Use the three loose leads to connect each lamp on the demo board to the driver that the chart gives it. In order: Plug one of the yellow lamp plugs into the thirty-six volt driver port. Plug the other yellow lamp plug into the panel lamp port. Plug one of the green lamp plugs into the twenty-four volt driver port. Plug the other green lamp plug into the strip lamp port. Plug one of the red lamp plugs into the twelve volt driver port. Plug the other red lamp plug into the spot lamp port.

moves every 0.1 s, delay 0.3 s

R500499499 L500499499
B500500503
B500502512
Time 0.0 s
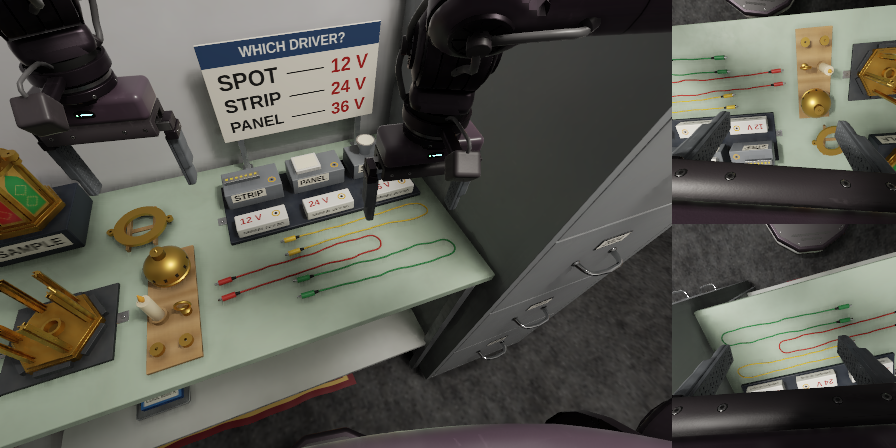C551 R529587326500600500401500483110e595508292 L440575325500600500401500483110e407497257 E490551

L500500498 B501503525
B501504538
B501506548
B501508557
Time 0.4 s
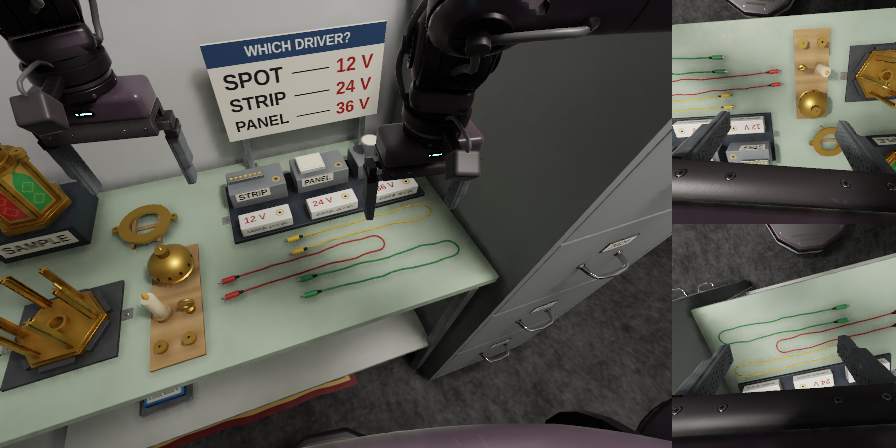C551 R529587326500600500401500483110e595508290 L440575325500600500401500483110e407497259 E490551

B502508564
B502508570
B502509574
B501510576
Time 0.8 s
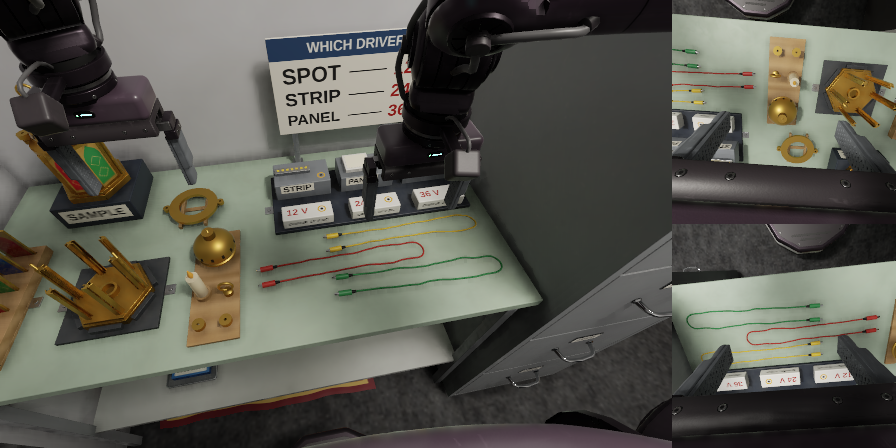C551 R529587326500600500401500483110e597508289 L440575325500600500401500483110e409497259 E490551

B501509575
B501509572
B502508568
B502508561
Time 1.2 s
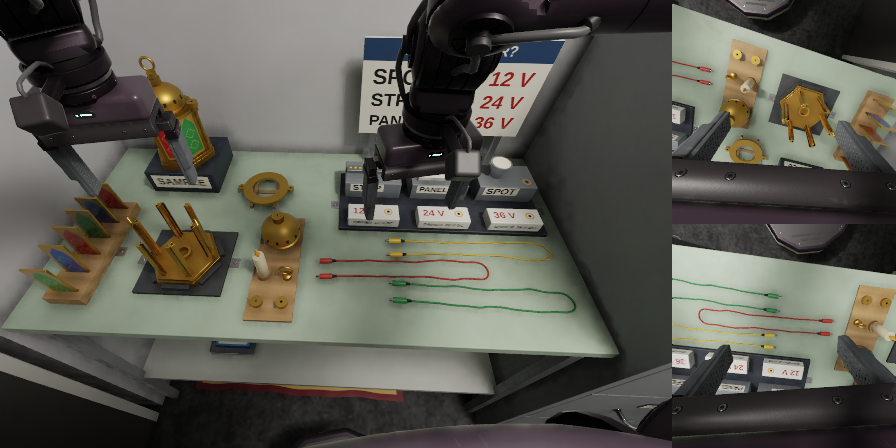C551 R529587326500600500401500483110e598508289 L440575325500600500401500483110e409497259 E490551

B501506552
B501505542
B501504531
R502500498 B501503519
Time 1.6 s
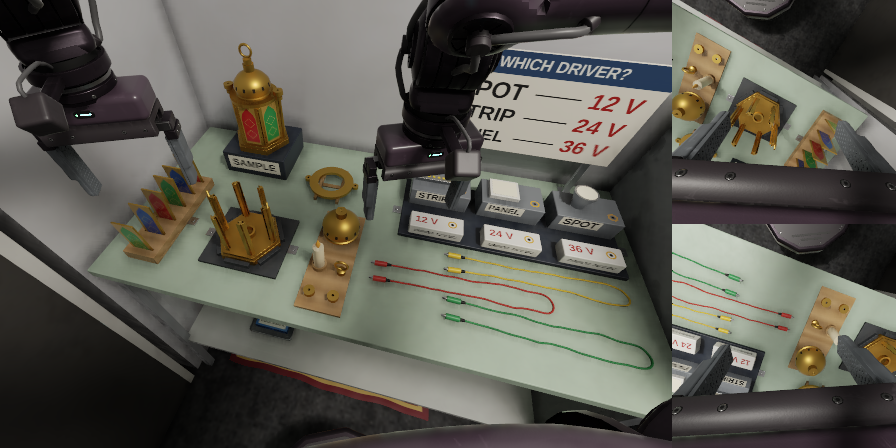C551 R529587326500600500401500483110e595508291 L440575325500600500401500483110e407497257 E490551

hold
hold
hold
hold
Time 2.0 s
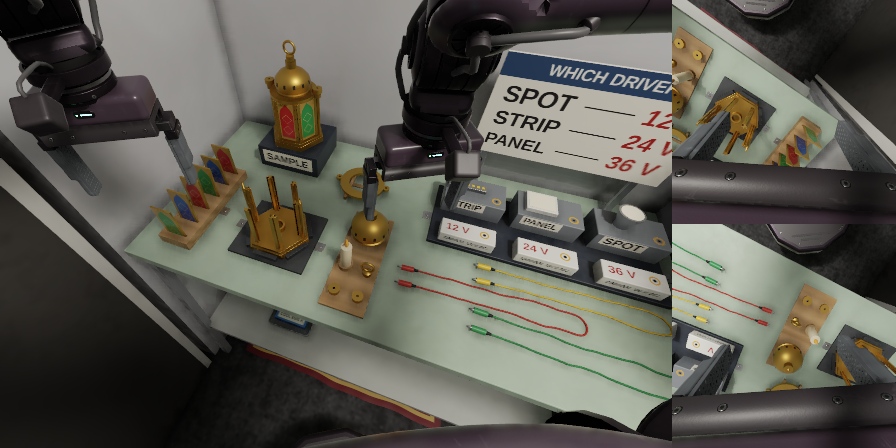C551 R529587326500600500401500483110e595508292 L440575325500600500401500483110e407497257 E490551

hold
hold
E497500
E479501
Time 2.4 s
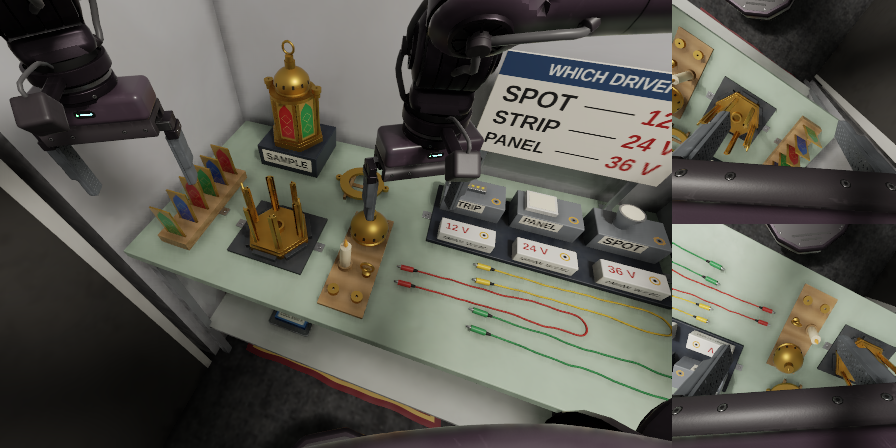C551 R529588326500600500401500483110e595508292 L440575325500600500401500483110e407497257 E490551

E449503
E416505
E391506
E383506
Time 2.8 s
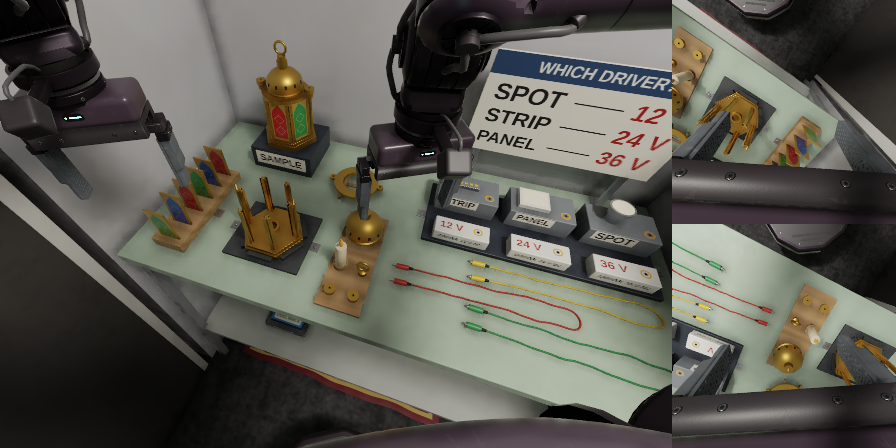C552 R521587327500600500403500475110e590508299 L433575320500600500403500475110e405497249 E486551

E394506
E423504
hold
hold
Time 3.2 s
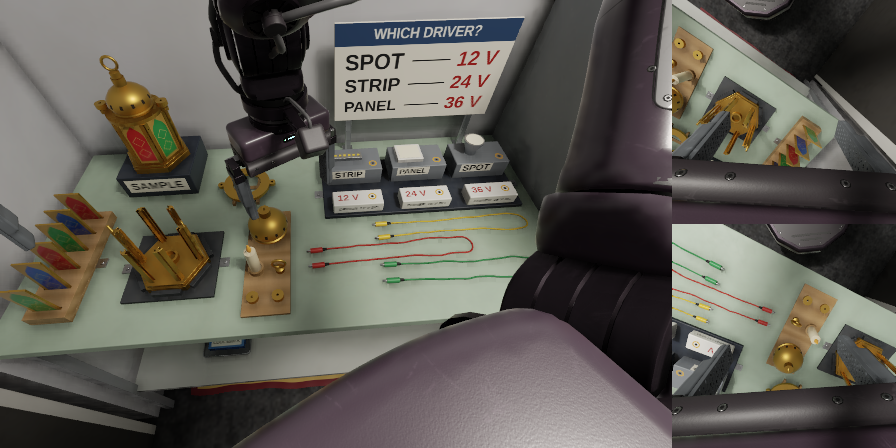C553 R475587326500600500425500434110e549508332 L400574279500600500425500434110e408497203 E458553

hold
hold
hold
hold
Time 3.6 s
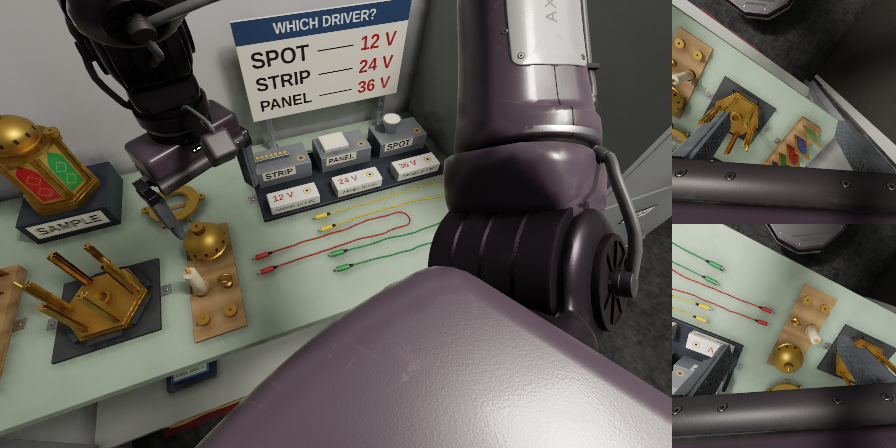C554 R462587321500600500436500423110e534507337 L394574263500600500436500423110e413497189 E450553

hold
R501498499 L501498499
R501495499e498495500 L501495499e499496503
R501489499e498489500 L501489499e499490503
R501484499e497484500 L501484499e499484503
R501479499e497481500 L501479499e500480503
R501474499e498478499 L501474499e501478503
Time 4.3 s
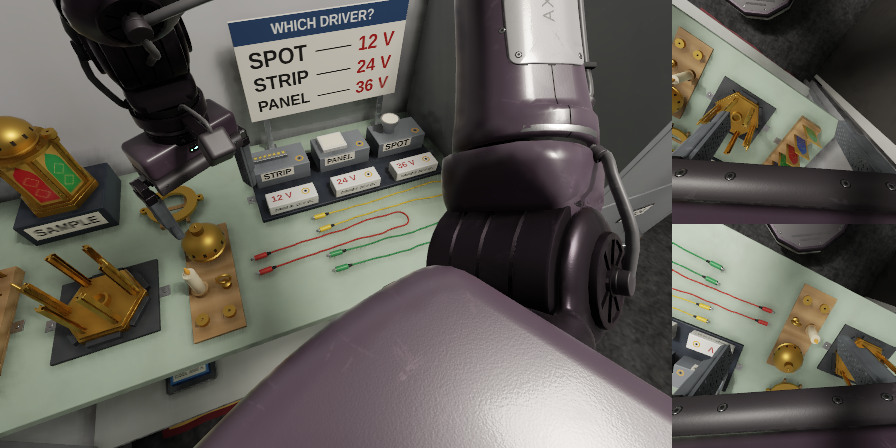C554 R461587321500600500436500423110e534507337 L394574263500600500436500423110e413497189 E450553

R501474499e498478499 L501474499e501478503
R501477499e498479500 L501477499e500479503
R501480499e497480500 L501479499e500480503
R501480499e497480500 L501479499e500480503
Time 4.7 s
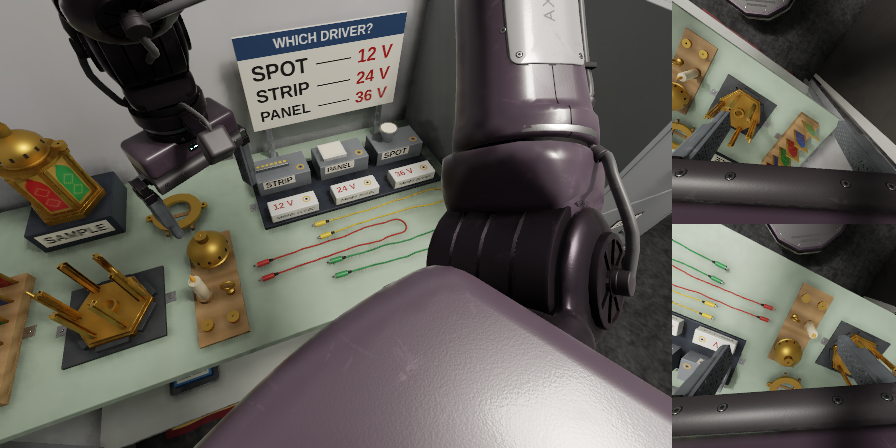C554 R461585321500600500436500423110e534507337 L394573263500600500436500423110e413496189 E450553

R501479499e497480500 L501479499e500480503
R501479499e497480500 L501480499e499480503
R501480499e497480500 L501480499e499480503
R501479499e497479500 L501479499e499480503
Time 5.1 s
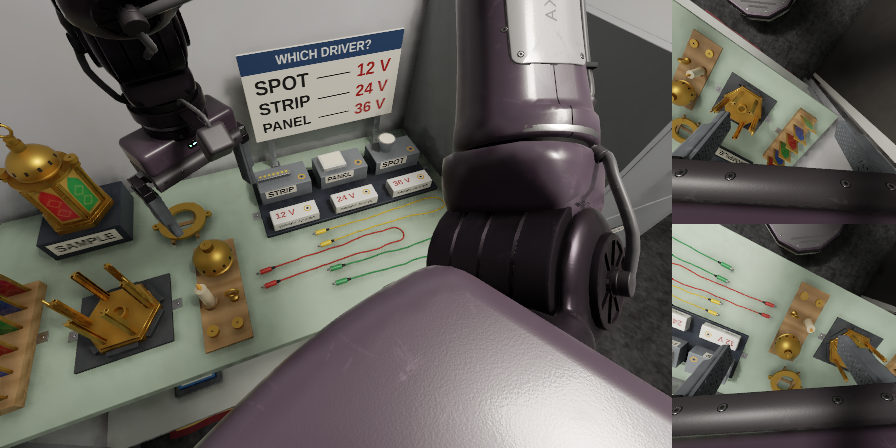C554 R462585321500600500436500423110e534506337 L394572263500600500436500423110e414495189 E450553

R501479499e497479500 L501479499e499480503
R501478499e497479500 L501478499e500480503
R501479499e497480500 L501479499e500480503
R501479499e497480500 L501479499e500480503
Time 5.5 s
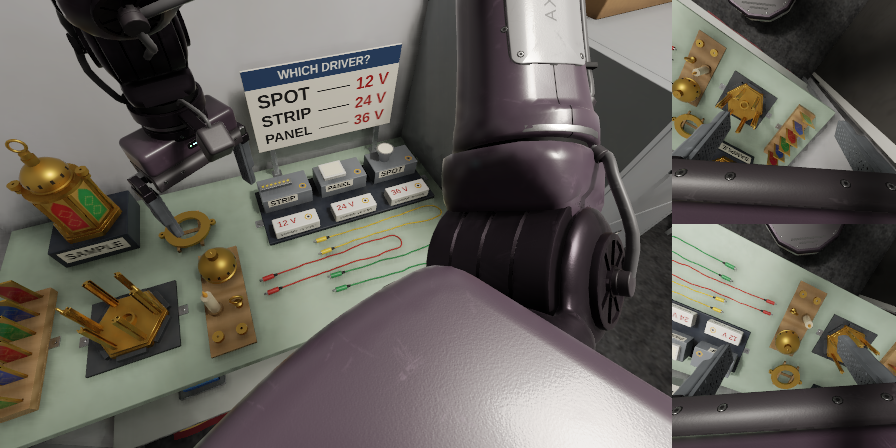C554 R462585321500600500436500423110e534506337 L394573263500600500436500423110e413495189 E450553

R501479499e497480500 L501479499e499480503
R501479499e497479500 L501479499e499480503
R501481499e497480500 L501481499e499480503
R501484498e497481501 L501485498e498482503
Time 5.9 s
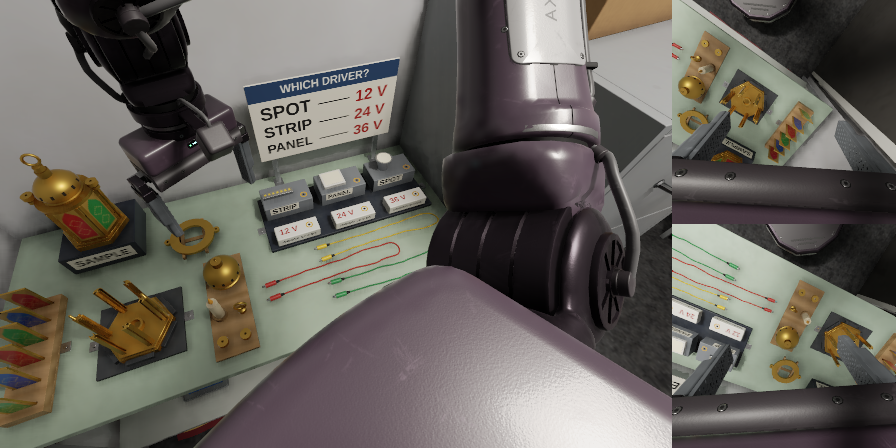C554 R462585321500600500436500423110e534506337 L394573263500600500436500423110e414495189 E450553

R501489498e496486501 L501489498e497487503
L501495499e498494503
hold
hold
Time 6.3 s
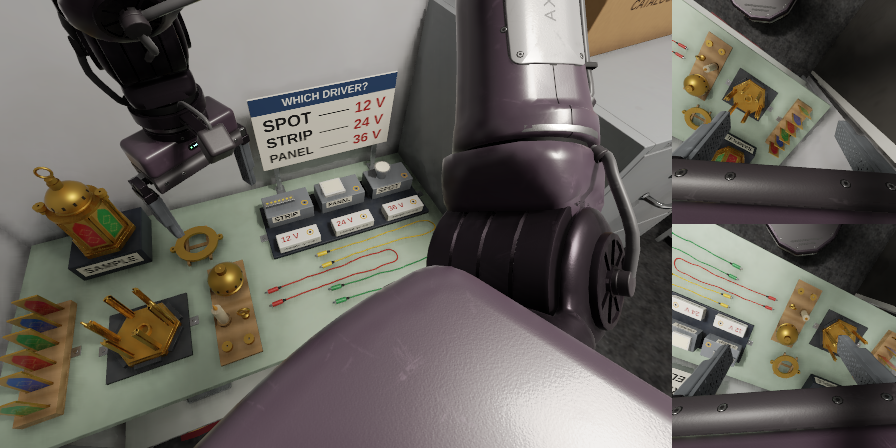C553 R462586320500600500436500423110e534507337 L394574263500600500436500423110e413496189 E450553

hold
hold
hold
hold
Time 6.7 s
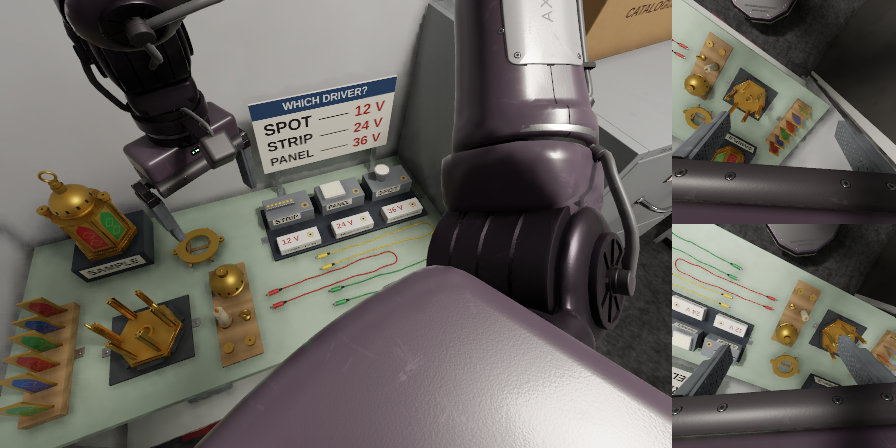C554 R462587320500600500436500423110e534508337 L394574263500600500436500423110e413497189 E450553

R500500499500499500500
R499501498499497500500
R498501498498495501500
R497502497497493501500
R496503496497491501500
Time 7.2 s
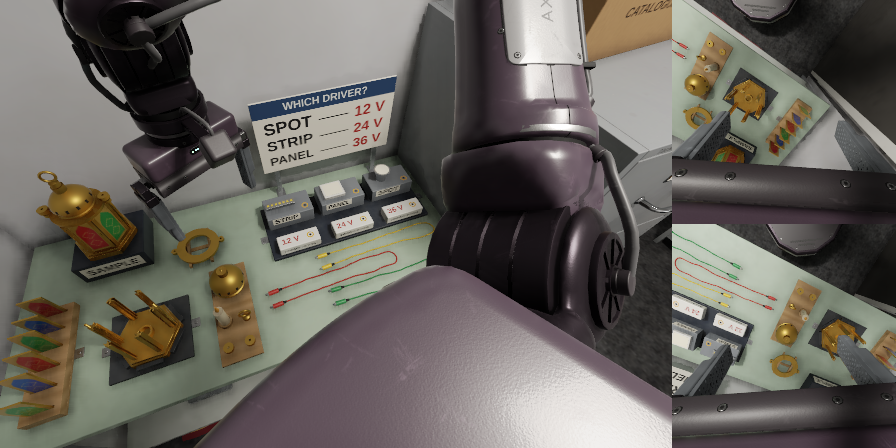C553 R461587320500600499437499422110e533508338 L394574263500600500436500423110e413497189 E450553

R495504496496490502500e496508505
R495505496496488502500e496511507
R494505496496487503500e496510506
R493506495495485504500e496509506
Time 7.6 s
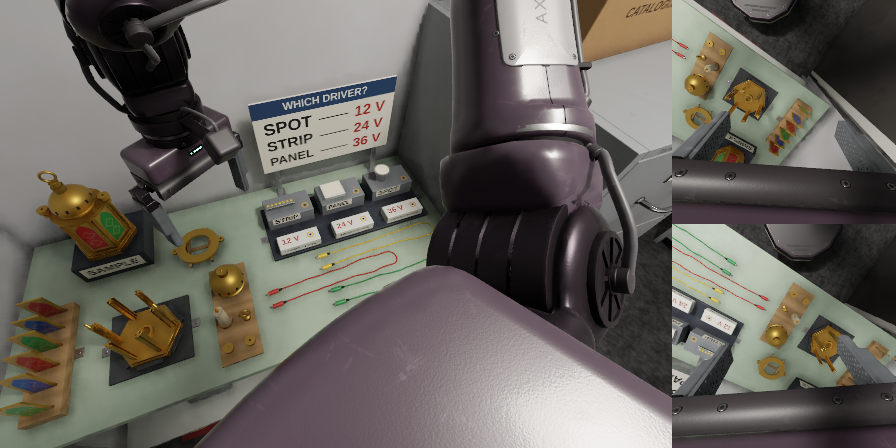C553 R459589319498600493450493414110e533510339 L394574263500600500436500423110e413497189 E450553

R492506495494484504500e496511507
R491507495494483505500e495512507
R491508495494481506500e496513507
R491508495494480507500e496514507
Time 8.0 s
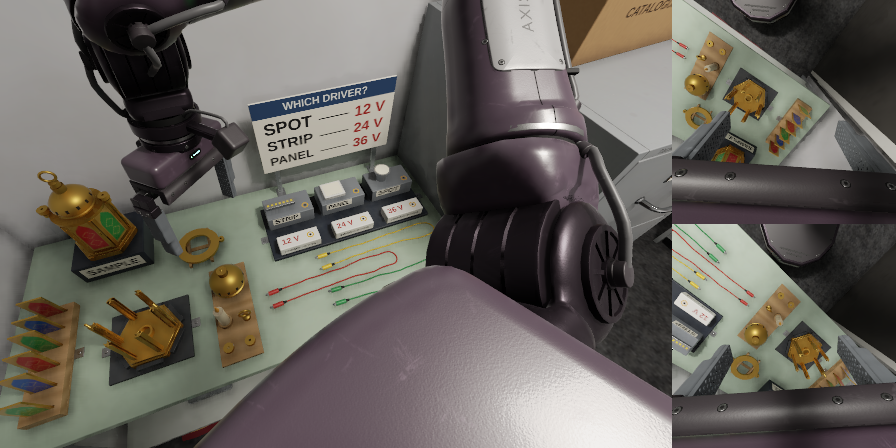C554 R456592318496599486469485406110e532514342 L394574263500600500436500423110e413497189 E450553

R490509496494480508500e497515507
R489509496494479510500e497516507
R490510496494478511500e497517507
R489510498495478512500e497518507
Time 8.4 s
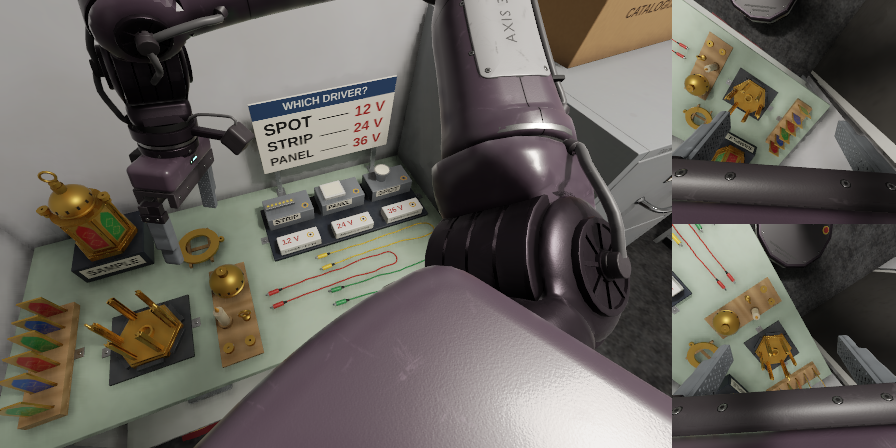C554 R450596316491596473505473404110e531520345 L394574263500600500436500423110e413497189 E450553

R490511499495478513500e499520507
R489512500495477514500e499521507
R490513500496477516500e498520505
R490513502497478517500e501519505
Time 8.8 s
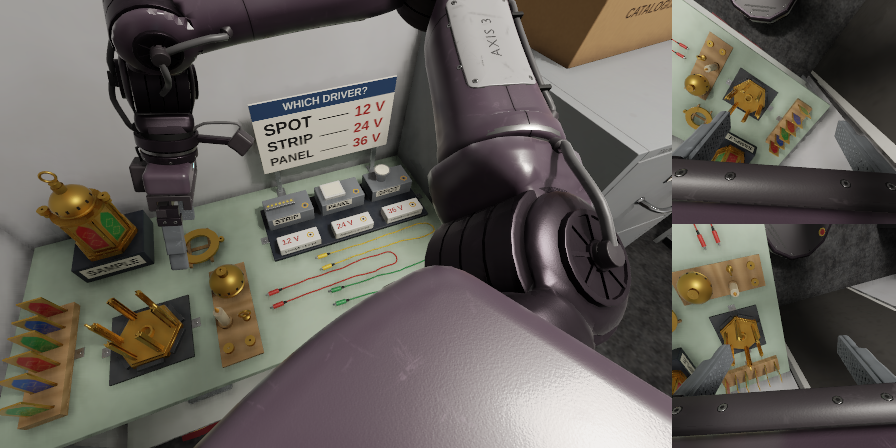C554 R446601315486592463537470412110e531528348 L394575263500600500436500423110e413497189 E450553

R491514504498478518500e501520505
R491515505499478519500e501521505
R492516507500479521500e504521504
R493517508501480521500e505521504
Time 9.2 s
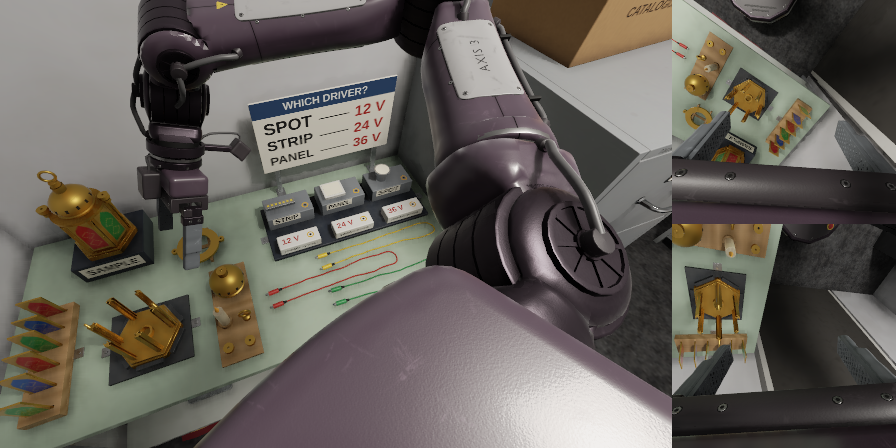C554 R440608317478584450575482436110e532537350 L394574263500600500436500423110e413497189 E450553

R495518510502481522500e505522502
R496520511504481522500e504522502
R498521513505482523500e506521501
R499522514507483523500e507520500
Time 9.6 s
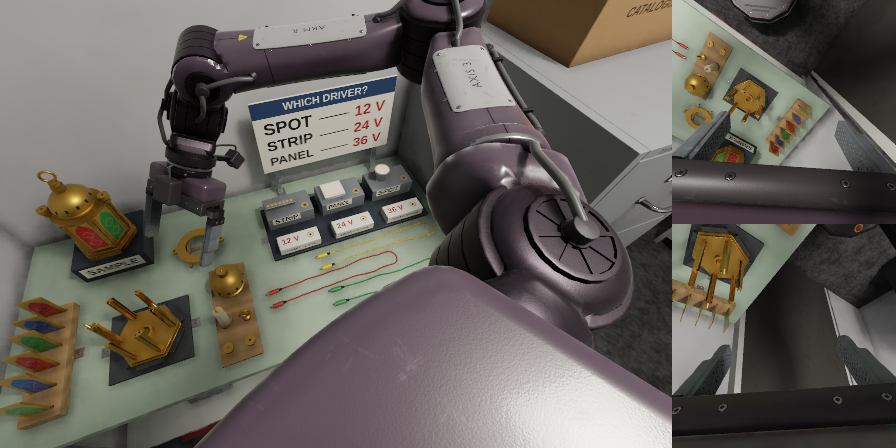C554 R437616321468576443592511462110e535547352 L394574263500600500436500423110e413497189 E450553

R501523515508484523500e507519500
R503524517509485522500e507520499
R506526518511485522500e508518498
R508526518513486522500e510517498
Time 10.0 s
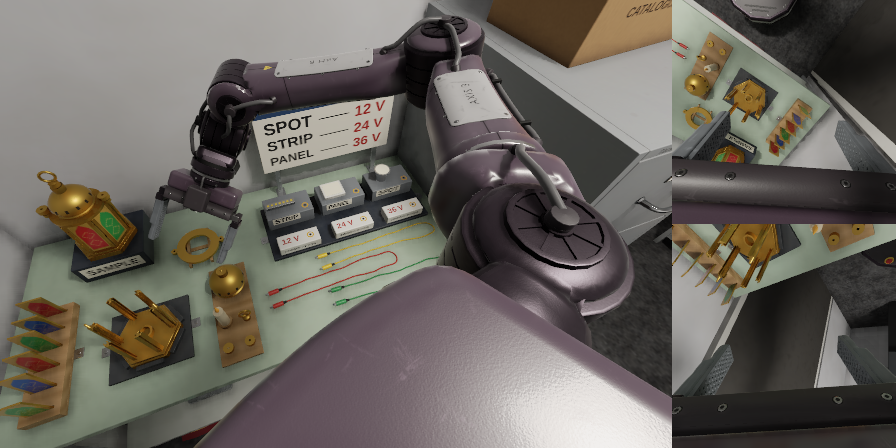C554 R437626328458569441589545489110e539555352 L394574263500600500436500423110e413497189 E450553

R510526519514487520500e509516497
R513527519515487519500e510515496
R515528519516487519500e510515496
R517528519516488518500e510515496
